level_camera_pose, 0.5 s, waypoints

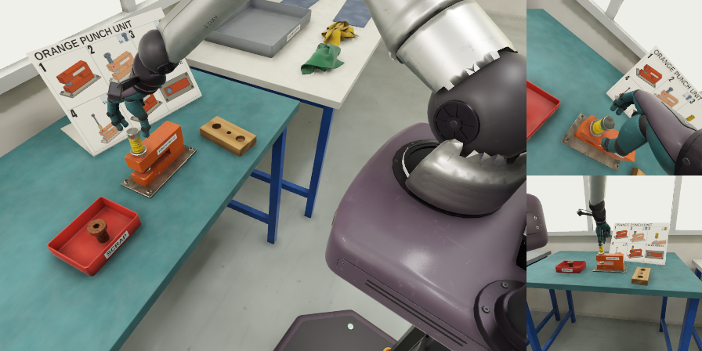R -295 508 633, -1 100 -2, -90 0 44, 54, tips 14 12 124, 24 82 125, 6 81 126, -10 41 64, -22 39 57. Camera 683, 2 72 69, 100 -2 0
R426627408499600498410500544054t500500500i500500500m500500500r500500500l500500500

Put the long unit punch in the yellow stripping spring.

R436610402500600499410500544059t500497500i500503500m500503500r500499502l501500502
